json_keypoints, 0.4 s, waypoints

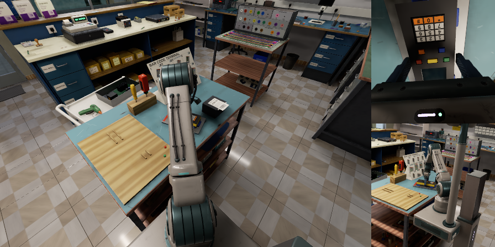R 510 -405 47, -1 1 -100, -38 93 1, 90. Base. Camera -18 93 704, 51 -49 -70, -69 -72 0
{"arm": {"points": [510.3, -406.5, 167.1, 530.4, -456.1, 46.4, 488.9, -353.9, 47.8]}, "base": [0.0, 0.0, 0.000]}

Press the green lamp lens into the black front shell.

{"arm": {"points": [509.8, -407.2, 171.0, 529.7, -456.8, 50.2, 488.2, -354.6, 51.8]}, "base": [0.1, 0.0, 0.000]}
